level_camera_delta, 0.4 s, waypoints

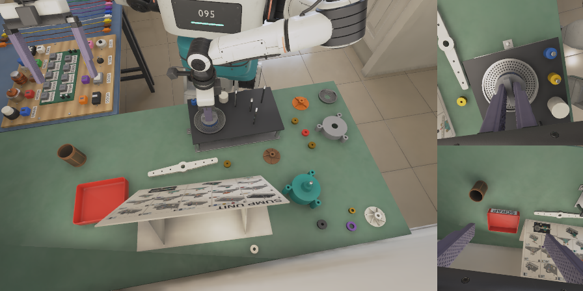R -414 448 434, 5 88 -48, 99 0 12, 128. L -56 660 443, 0 100 0, -7 0 100, 14. Base. Camera 1572, -3 90 44, 100 3 0

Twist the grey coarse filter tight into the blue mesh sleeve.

R500500500 L500500500500487500508 B500500500
